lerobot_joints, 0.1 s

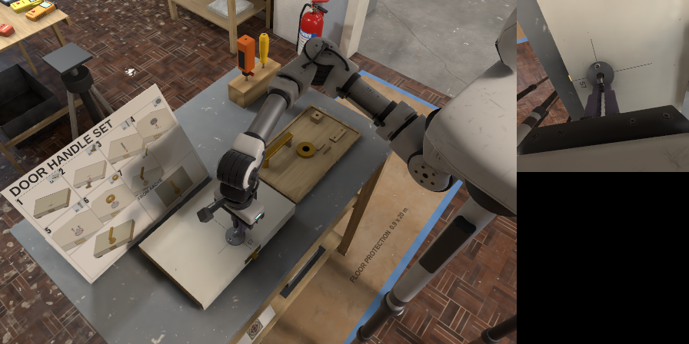R joints -2 104 -89 113 -76 85 15, 469 392 86, 0 1 -100, 99 16 0, 8. Torso joints 608. Base. Camera 92 652 926, 45 -38 -81, -64 -77 0
{"j1.pos": -2.3, "j2.pos": 104.4, "j3.pos": -88.7, "j4.pos": 112.7, "j5.pos": -76.3, "j6.pos": 85.3, "j7.pos": 15.1, "grip.pos": 7, "t1.pos": 607.8, "forward.pos": 0.0, "left.pos": 0.0, "turn_left.pos": 0.0}

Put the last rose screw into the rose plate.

{"j1.pos": -2.3, "j2.pos": 104.1, "j3.pos": -89.2, "j4.pos": 112.8, "j5.pos": -76.8, "j6.pos": 85.0, "j7.pos": 15.2, "grip.pos": 0, "t1.pos": 607.7, "forward.pos": 0.0, "left.pos": 0.0, "turn_left.pos": 0.0}
